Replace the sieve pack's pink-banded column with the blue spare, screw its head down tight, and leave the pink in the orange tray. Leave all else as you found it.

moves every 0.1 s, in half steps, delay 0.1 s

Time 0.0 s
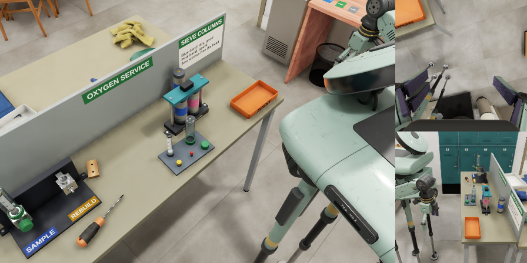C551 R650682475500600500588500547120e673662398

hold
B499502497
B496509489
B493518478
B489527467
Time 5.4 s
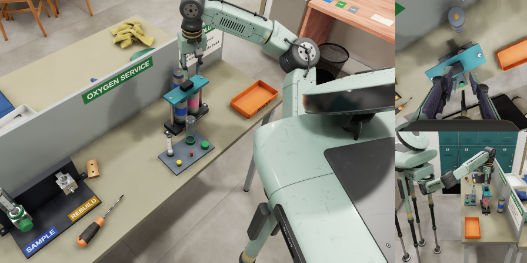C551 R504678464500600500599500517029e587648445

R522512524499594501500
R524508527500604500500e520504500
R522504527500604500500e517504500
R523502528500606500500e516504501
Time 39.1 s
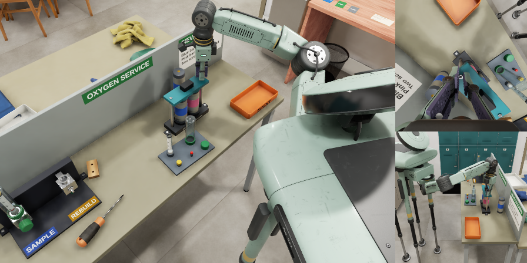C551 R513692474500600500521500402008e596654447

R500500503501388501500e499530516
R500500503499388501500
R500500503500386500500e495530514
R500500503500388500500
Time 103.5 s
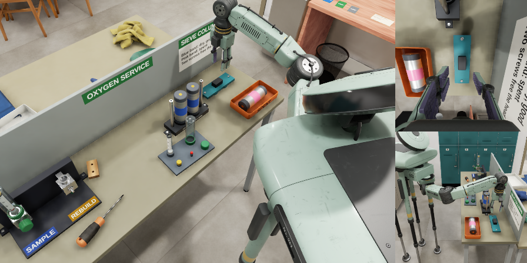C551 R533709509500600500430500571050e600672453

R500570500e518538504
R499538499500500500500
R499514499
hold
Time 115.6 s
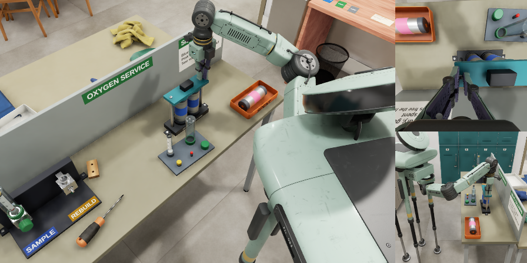C551 R513692474500600501414501449008e594663451

R500500500500616500500
R501500501501618501500e507466484
R500498500501618501500
R500498500501620501500e504464482
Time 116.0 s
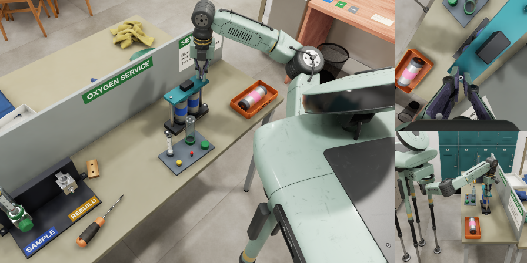C551 R513692475500600500404500528008e595656448

R500498500500618500500e503484491
R501498501500618500500
R500498500501616499500e501498499
R500498500503616500500
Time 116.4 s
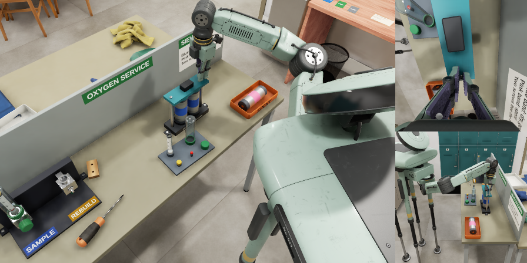C551 R513692475500600500456500590008e596654447

R500498500503620500500e500502500
R500498500501618499500
R500498500500620500500e500506503
R500498500501620501500e501502501
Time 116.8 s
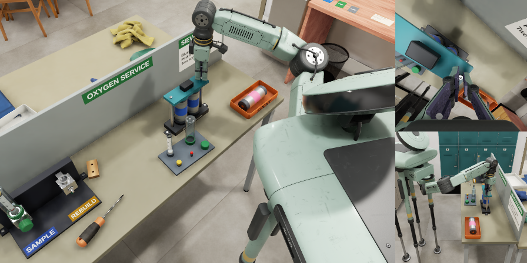C551 R513692475501600500537500593008e596654447

R500498500503618500500
R500498500501618499500e500496497
R500498500500620500500
R500498500501620501500e501504501
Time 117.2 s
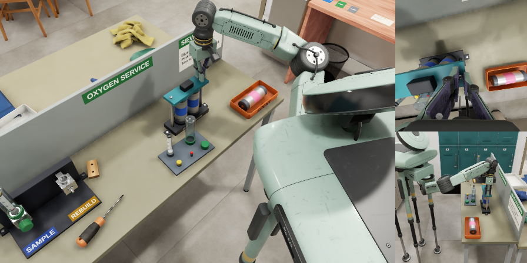C551 R513692475501600500593499537008e596653447

R499498499503622500500
R499498499501618499500e500506503
R499498499501620499500
R499498499503618500500e500504503
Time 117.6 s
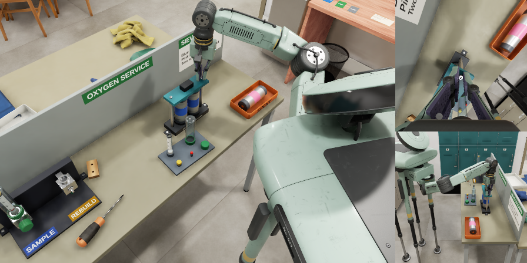C551 R513692474500600500589500455008e596654447

R499498499503622500500
R499500499501612499511
R500500500501574499500
R500500500501530499500
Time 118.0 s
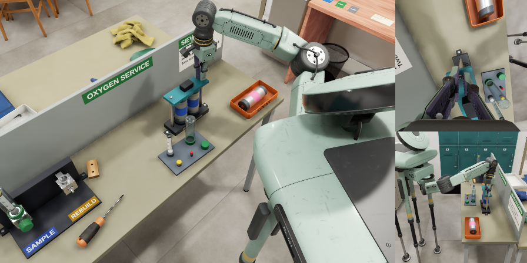C551 R513692474500600500531500405011e596652446

hold
R499502501500494500500
R499500501500454500500e499508504
R500500500500410500500
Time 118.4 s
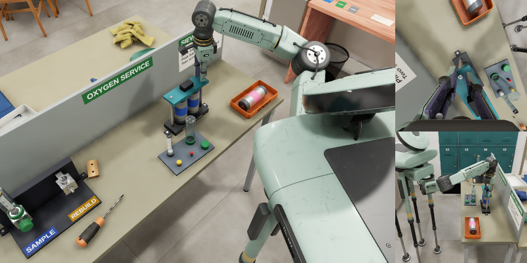C551 R513692474500600500529500404019e596652446

R501498501500386500500
R501500501500382500500e497534517
R501500501500382500500
R501500499499380499500e493528513
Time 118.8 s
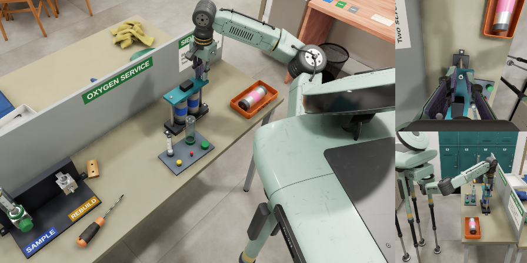C551 R513692475500600501588500452019e596659449

R500500500499382499500
R499500501501384499500e493520510
R499500501500382500500e499500501
R500500500500382500500e500498500
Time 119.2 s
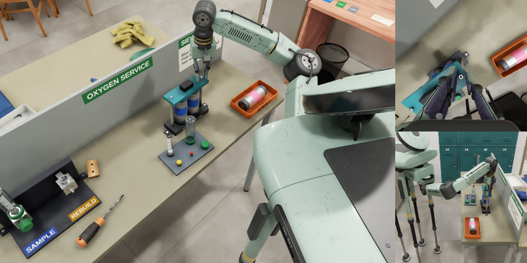C551 R513692475500600501594500534019e594663451

R501500501500384500500e500492497
R499502501500382500500e497498500
R500500500500382500500e496502501
R499500499500382500500e497498500
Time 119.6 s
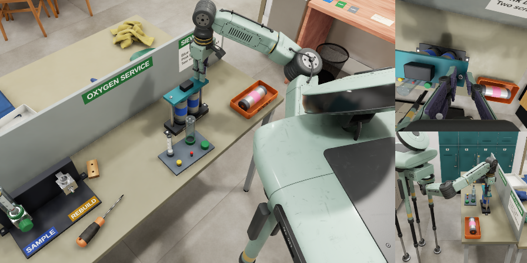C551 R513692475500600500539500592019e594663451

R500500500500382500500e494502503
R500498500501382499500e497498500
R499500501500380500500e496500501
R500500500500380500500e497496500
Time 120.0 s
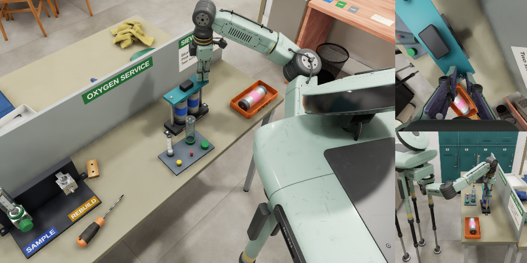C551 R513692475500600501458500591019e594663451

R499500499499382499500e500494497
R499502499500380500500e499502501
R499500499500382500500e500500500
R501502499500380500500e503500500
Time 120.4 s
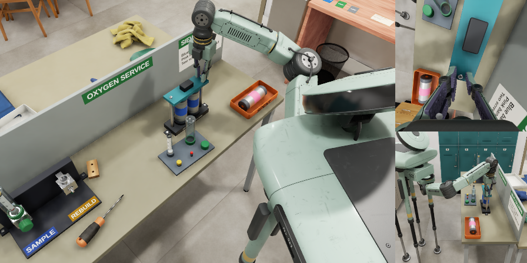C551 R513692475500600500404500529019e594663451

R501500499500384500500e500508503
R500500500500382500500e500500500
R500502500500382500500e500500500
R501500499500388500500
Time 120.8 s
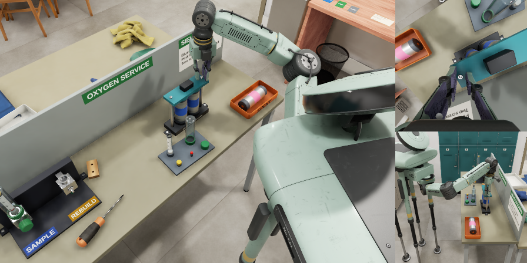C551 R513692475500600500413500450019e594663451

R501500499499426499500
hold
R500500500500494500500
R499500499500500500488
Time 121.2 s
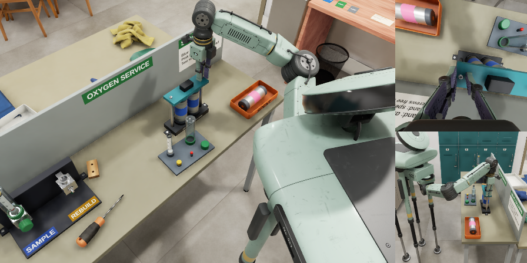C551 R513692474501600500442500419019e593665452

hold
hold
hold
hold
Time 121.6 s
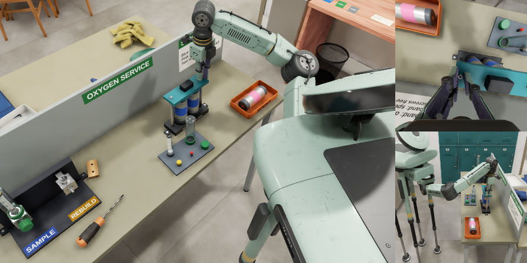C551 R513692474501600500442500419009e593665452

R500500500
R500500500500500500497e503494497
hold
hold
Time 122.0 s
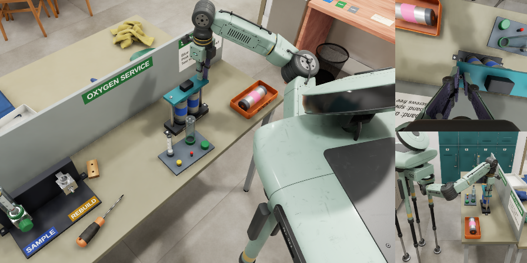C551 R513692474501600500442500419008e593664452

hold
hold
R500500500501546501500
R500498500501592501500e507476490
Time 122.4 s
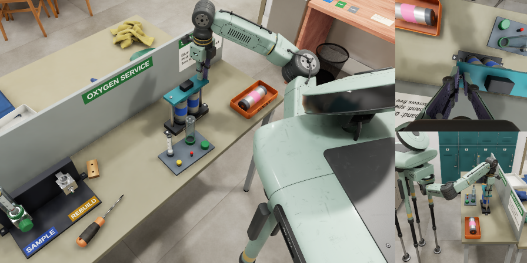C551 R513692474501600500441500420008e594664452

R499498501500616500500
R499498501500618500500e505466486
R499498501500618500500
R500498500503620500500e507462482
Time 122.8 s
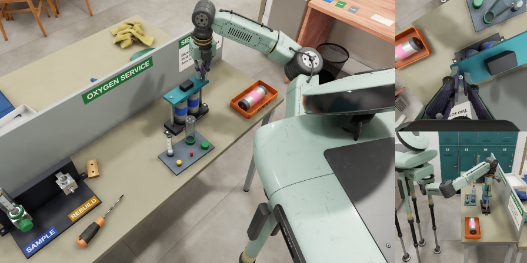C551 R513692475500600500401500487008e595658449

R500498500503618500500
R500498500500616500500e503486491
R501498501499618501500
R500500500500620500500e500502500
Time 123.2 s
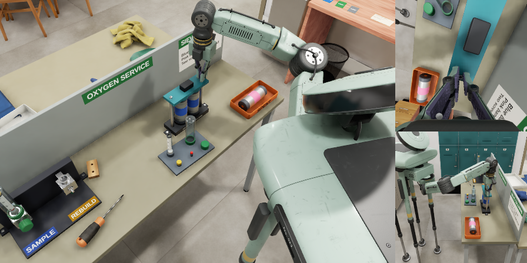C551 R513692475500600500423500564008e596654447

R500500500503620500500
R500500500500618500500e500500500
R500500500501618501500
R500500500500620500500e501504501
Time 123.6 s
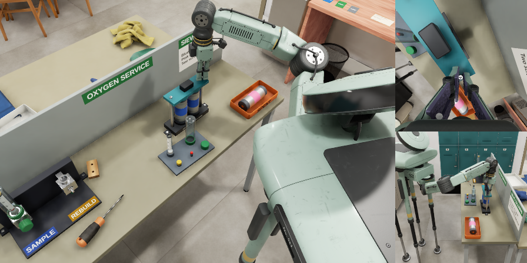C551 R513692475500600500496500600008e596653447

R500500500500620500500e501502501
R500500500500618500500e500508503
R500500500501620501500e501498499
R500500500500618500500
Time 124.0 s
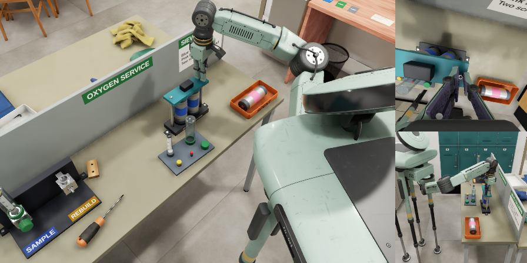C551 R513692475500600500571500570008e596654447

R500500500500620500500e501498499
R500500500501620499500e500500500
R499500499501620499500e500506503
R499500499501618499500
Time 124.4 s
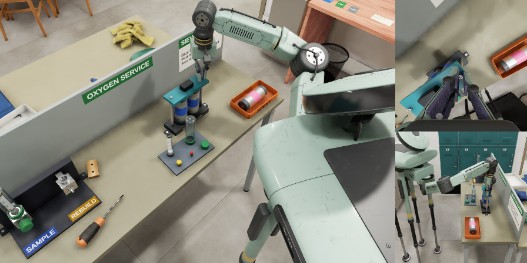C551 R513692475500600500600500495008e596654447

R499500499503620500500e499502501
R499500499501622499500
R499500499501620499500e497506503
R499500499501612499511
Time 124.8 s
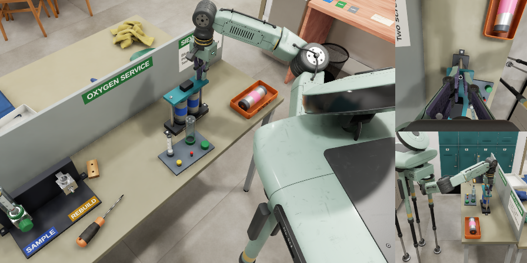C551 R513692474500600500564500423008e596654447

R500500500501574499500
R500500500501530499500
hold
hold
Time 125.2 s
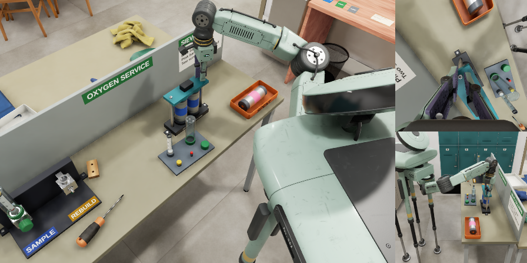C551 R513692474500600500525500403019e596653446

R500502500500500500500
R500502500500492500500
R500500500500454500500
R500500500500412500500e497524514
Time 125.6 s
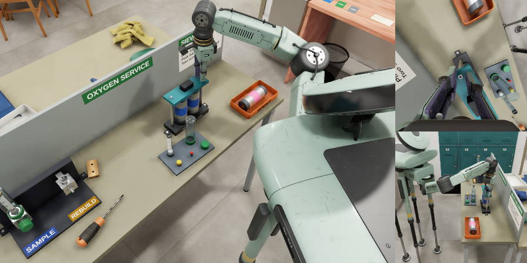C551 R513692474500600500537500407019e596654447

R500498500500388500500
R501498501500384500500e496532516
R500500503500382500500
R500500503500380500500e493528513
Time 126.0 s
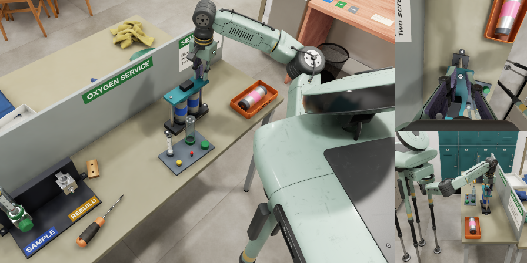C551 R513692475500600500593500463019e595661450

R500500500500382497500e492518509
R500500500501380499500e496500501
R500500500499382499500e499502501
R501500501499384499500e500492497
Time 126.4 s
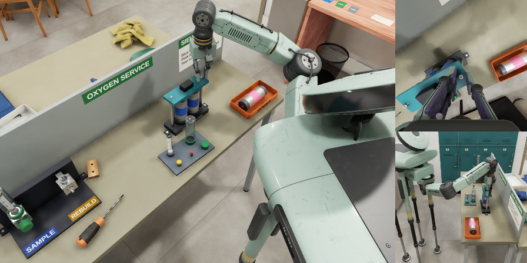C551 R513692475500600500590499543019e594663451

R499500501500380500500e497498500
R499500501500382500500e500502500
R500500500500384500500e500498500
R500500500500382500500e499502501
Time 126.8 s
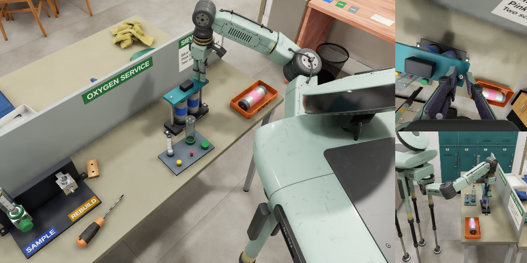C551 R513692475500600500529500596019e594663451

R500500500500382500500e500500500
R497502500499380499500e497500500
R499500501499382499500e497498500
R499500499500384500500e500494497
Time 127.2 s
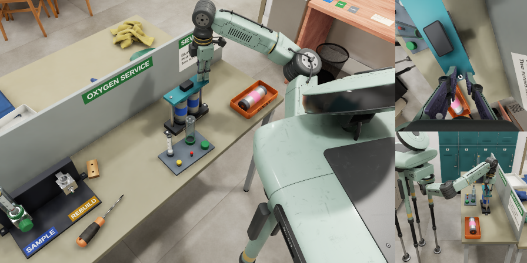C551 R513692475501600500449500586019e594663451

R499500499500380500500e500502500
R501500499500382500500e500500500
R500500500500384500500e499500501
R501502499500380500500e500508503
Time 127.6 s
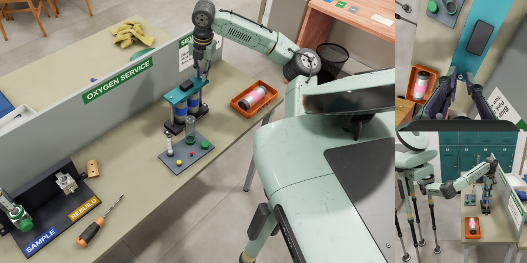C551 R513692475500600500402500520019e594662451

R500502497500380500500e500498500
R499504499500382500500e500500500
R500502500500382500500
R501502499499390499500e493524510
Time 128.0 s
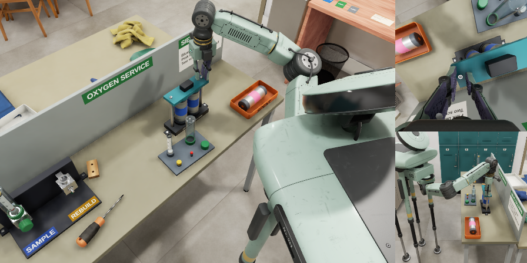C551 R513692474500600500419500441019e594664452

R501502501499426499500
hold
R500502500500494500500
R499502499500500500488
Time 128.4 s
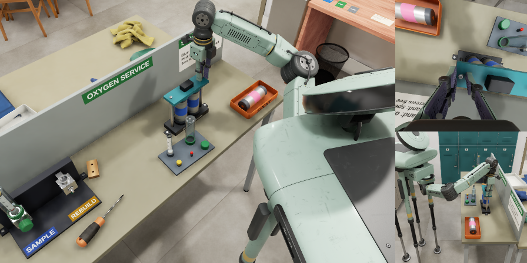C551 R513692474500600500442500418019e593666453

hold
hold
hold
R500500500
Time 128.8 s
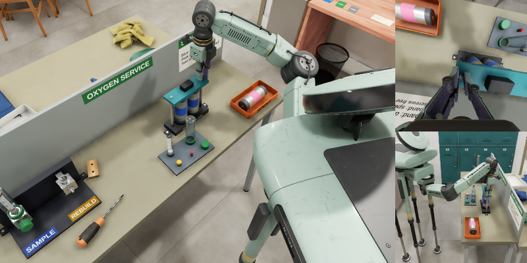C551 R513692474500600500442500418009e593666453

hold
R500500500500500500497
hold
hold
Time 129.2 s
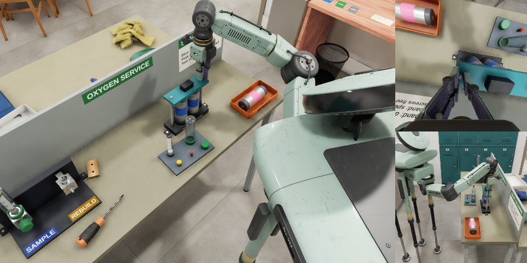C551 R513692474500600500442500418008e593666453

hold
hold
R500500500501546499500e503486494
R499500501501592499500
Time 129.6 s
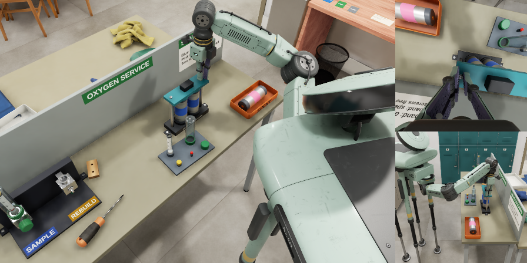C551 R513692474500600500434500425008e593665452

R499500501501616501500e506470489
R499500501501616501500
R499500501500620500500e507466484
R499500501500618500500
